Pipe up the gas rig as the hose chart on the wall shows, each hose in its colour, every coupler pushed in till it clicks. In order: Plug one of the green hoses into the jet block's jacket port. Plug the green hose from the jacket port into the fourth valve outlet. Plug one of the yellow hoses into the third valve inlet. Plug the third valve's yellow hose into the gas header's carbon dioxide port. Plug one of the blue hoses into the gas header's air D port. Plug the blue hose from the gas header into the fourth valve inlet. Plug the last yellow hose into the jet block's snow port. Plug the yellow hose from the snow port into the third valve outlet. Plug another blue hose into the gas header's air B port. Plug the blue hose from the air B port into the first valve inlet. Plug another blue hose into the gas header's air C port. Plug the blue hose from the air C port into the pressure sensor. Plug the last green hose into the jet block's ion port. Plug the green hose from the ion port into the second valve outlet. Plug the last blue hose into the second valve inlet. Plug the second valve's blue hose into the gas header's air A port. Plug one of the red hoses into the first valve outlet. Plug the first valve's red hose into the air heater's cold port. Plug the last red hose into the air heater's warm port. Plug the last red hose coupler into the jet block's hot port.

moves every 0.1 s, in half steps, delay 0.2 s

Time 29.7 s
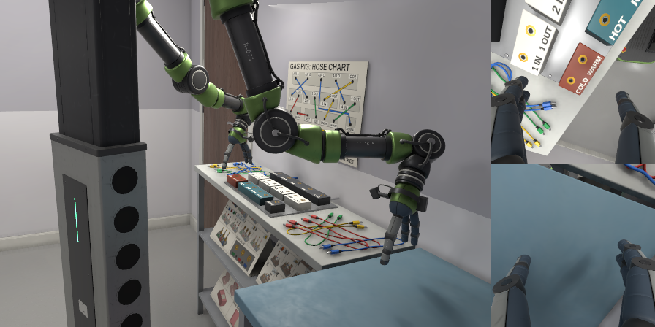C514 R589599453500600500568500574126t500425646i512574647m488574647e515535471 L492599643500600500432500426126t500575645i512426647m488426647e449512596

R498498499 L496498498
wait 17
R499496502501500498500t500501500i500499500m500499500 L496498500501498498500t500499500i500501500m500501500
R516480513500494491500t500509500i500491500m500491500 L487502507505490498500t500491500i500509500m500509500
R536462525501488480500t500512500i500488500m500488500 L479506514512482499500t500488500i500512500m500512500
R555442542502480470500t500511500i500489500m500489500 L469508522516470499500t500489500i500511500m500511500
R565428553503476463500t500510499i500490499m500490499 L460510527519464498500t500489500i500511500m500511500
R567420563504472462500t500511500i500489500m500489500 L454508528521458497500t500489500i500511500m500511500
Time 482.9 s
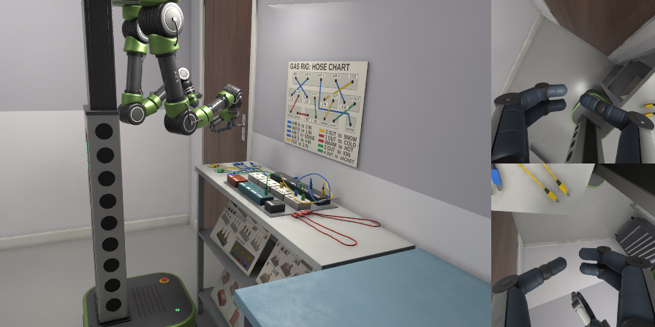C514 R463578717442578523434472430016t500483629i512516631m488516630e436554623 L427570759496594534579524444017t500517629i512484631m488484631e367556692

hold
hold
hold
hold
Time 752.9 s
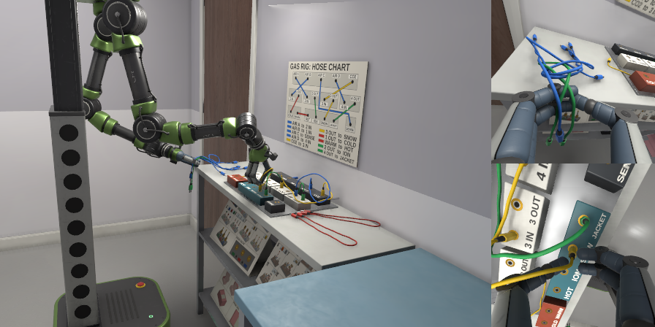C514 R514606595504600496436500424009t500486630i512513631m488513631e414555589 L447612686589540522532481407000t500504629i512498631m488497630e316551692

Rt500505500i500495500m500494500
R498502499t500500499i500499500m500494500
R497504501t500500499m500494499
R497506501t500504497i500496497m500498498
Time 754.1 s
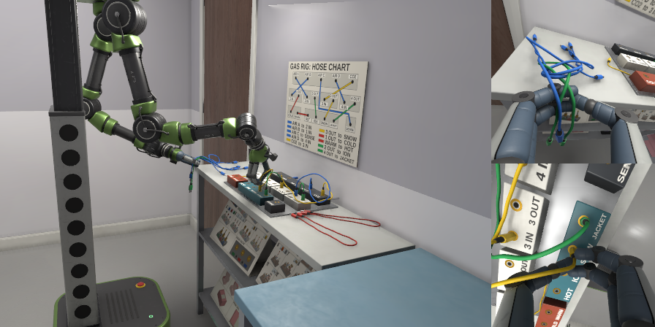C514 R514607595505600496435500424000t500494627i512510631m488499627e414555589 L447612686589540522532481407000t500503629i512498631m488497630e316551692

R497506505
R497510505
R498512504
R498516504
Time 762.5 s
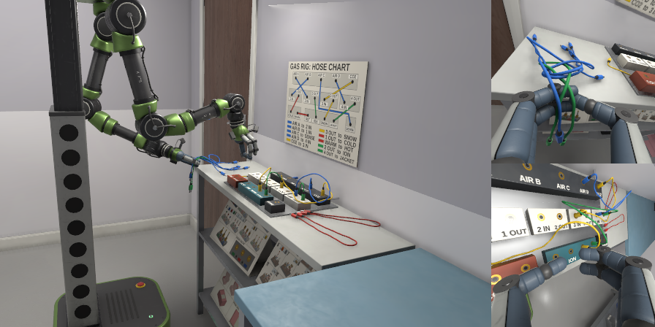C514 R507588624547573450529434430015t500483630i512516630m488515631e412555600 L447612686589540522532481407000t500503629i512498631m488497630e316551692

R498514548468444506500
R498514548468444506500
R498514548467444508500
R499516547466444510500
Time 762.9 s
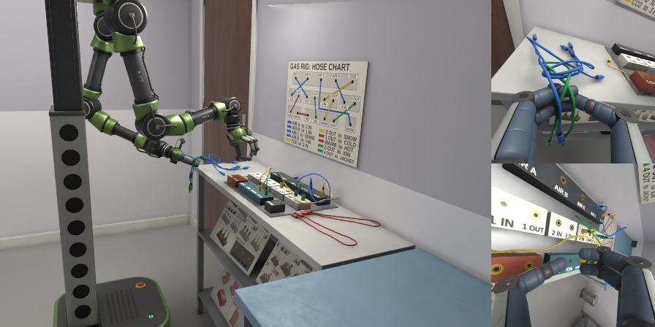C514 R507591633560566455550425457015t500483630i512516630m488515631e412555602 L447612686589540522532481407000t500503629i512498631m488497630e316551692

R499516547466444510500
R499516547468444510500
R499516547467444512500
R499516547467444512500
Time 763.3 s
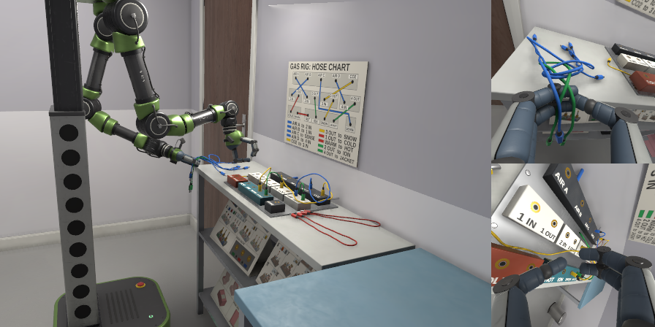C514 R508593641570561463562422490015t500483630i512516630m488515631e413554605 L447612686589540522532481407000t500503629i512498631m488497630e316551692

R499518547466444514500
R501520547466444514500
R501522547466446514500
R501524547463446515500
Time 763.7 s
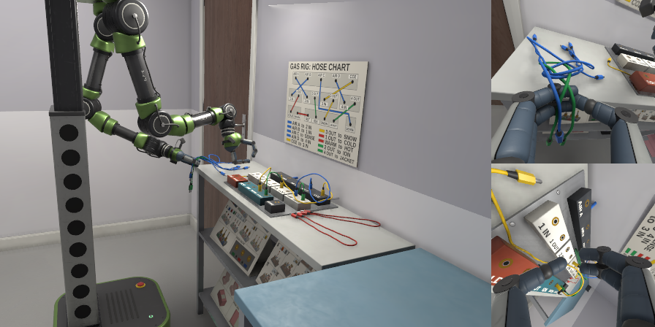C514 R508596649576560476565429525015t500483630i512516630m488515631e414554608 L447612686589540522532481407000t500503629i512498631m488497630e316551692

R501526547463448515500
R501528547462448517500
R501534547464448518500
R501544547463448519500
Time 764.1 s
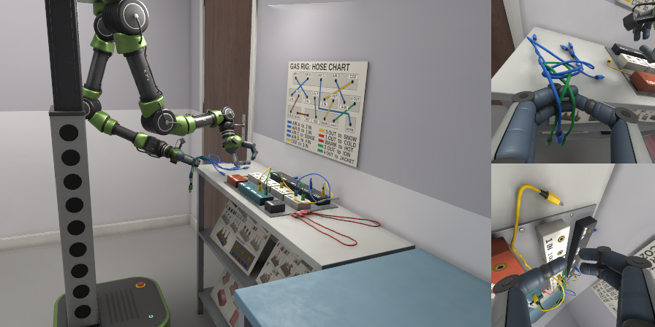C514 R509601657576563486558443558015t500483630i512516630m488515631e416552612 L447612686589540522532481407000t500503629i512498631m488497630e316551692

R501556546464452518500
R500562536470462514500
R499562524479474510500
R497544510490486506500
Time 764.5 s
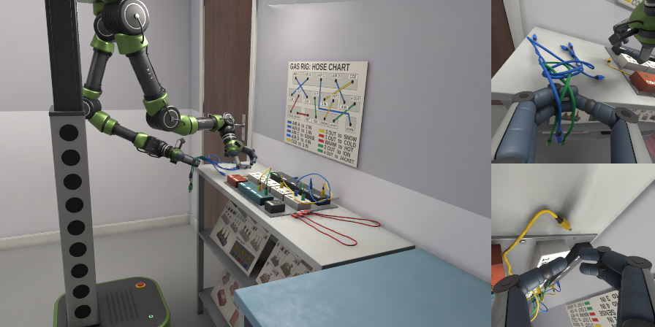C514 R509608665572569494543463583015t500483630i512516630m488515631e419550618 L447612686589540522532481407000t500503629i512498631m488497630e316551692

R498522504
hold
hold
hold
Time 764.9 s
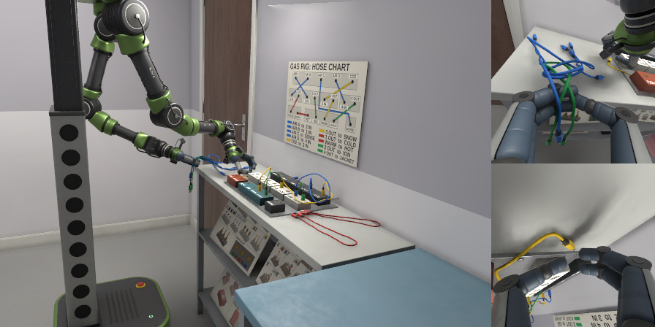C514 R509616668571571495536470588015t500483630i512516630m488515631e422548622 L447612686589540522532481407000t500503629i512498631m488497630e316551692

hold
hold
R500510500
R500520500
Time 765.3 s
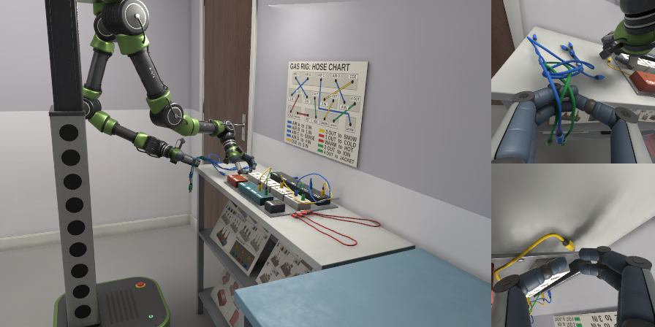C514 R509616668570571495536470588015t500483630i512516630m488515631e422548622 L447612686589540522532481407000t500503629i512498631m488497630e316551692

R500526500
R498524499
R498516499
hold
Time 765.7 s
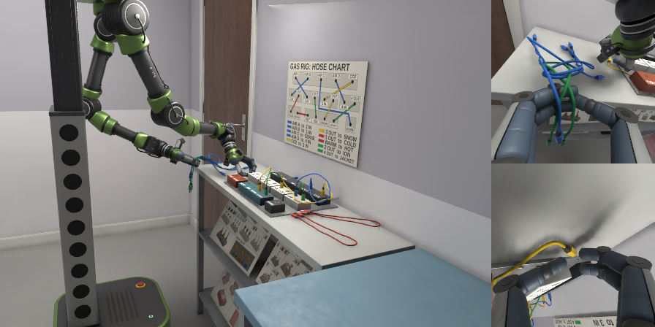C514 R509619668570571495536470588015t500483630i512516630m488515631e423547623 L447612686589540522532481407000t500503629i512498631m488497630e316551692

hold
hold
hold
hold
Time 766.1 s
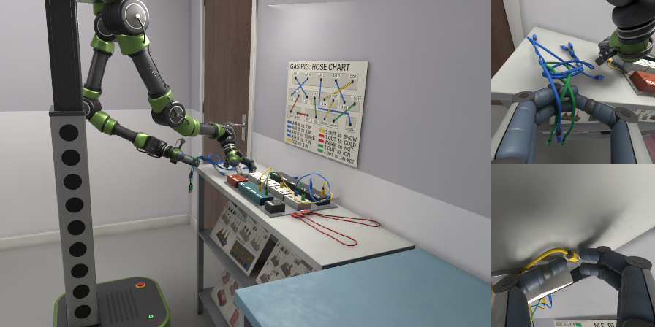C514 R509620668570571495536470588015t500483630i512516630m488515631e423546624 L447612686589540522532481407000t500503629i512498631m488497630e316551692

Rt500499500
Rt500505500i500495500m500495500
R498502499
Rt500505500i500495500m500495500
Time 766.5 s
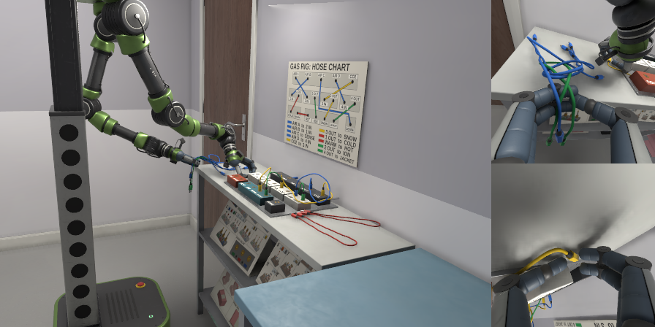C514 R509620668570571495536470588015t500483629i512516630m488515631e423546624 L447612686589540522532481407000t500503629i512498631m488497630e316551692

R498502499t500505500i500495500m500495500
Rt500500499i500500501m500495500
R499504497t500499500m500495500
R499504497m500495500
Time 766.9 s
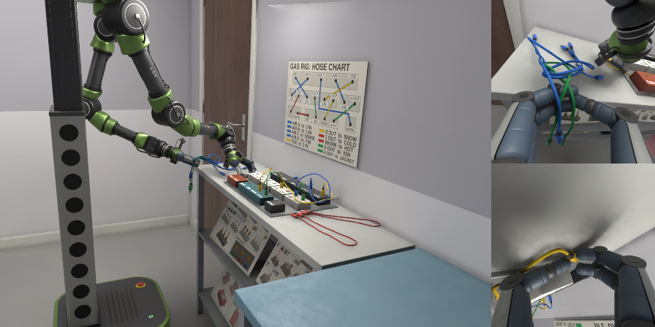C514 R509620668570571495536470588005t500488630i512512631m488509631e424546624 L447612686589540522532481407000t500503629i512498631m488497630e316551692

Rm500495500
Rm500495500
Rt500501499i500499499m500500499
Rt500504498i500497499m500499498
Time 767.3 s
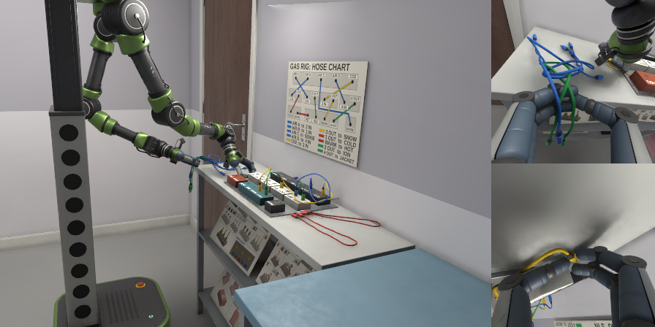C514 R509621668570571495536469588003t500487630i512512631m488504631e424546624 L447612686589540522532481407000t500503629i512498631m488497630e316551692

Rt500506497i500495498m500498498
R498498499
R496490498
R498480499
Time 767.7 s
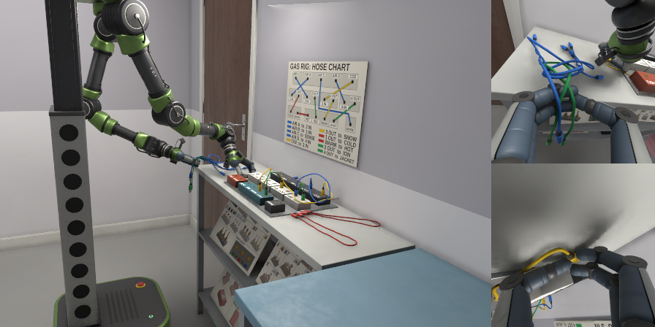C514 R509621668570571495536470588000t500490628i512512630m488501629e424546624 L447612686589540522532481407000t500503629i512498631m488497630e316551692

R499470497t500503499
R499470497t500501500i500497499m500501501
R499478497
hold
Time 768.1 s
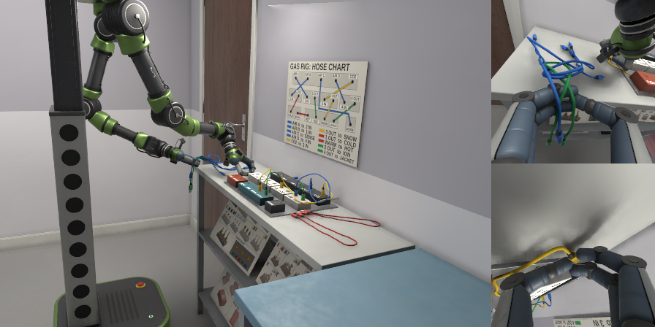C514 R509618668570571495536470588000t500490628i512512631m488501629e423547624 L447612686589540522532481407000t500503629i512498631m488497630e316551692

hold
hold
R498498499
hold
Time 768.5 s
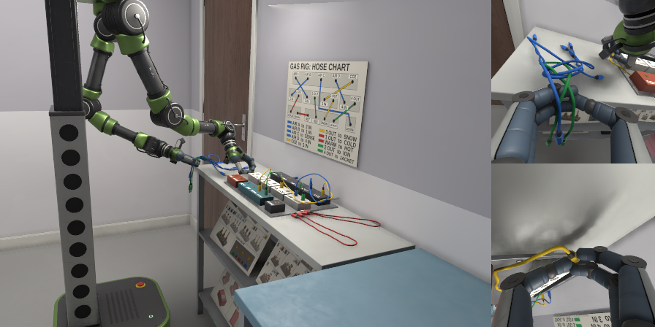C514 R509616668570571495536470588000t500490629i512512631m488502630e422547623 L447612686589540522532481407000t500503629i512498631m488497630e316551692

hold
hold
hold
R499498497
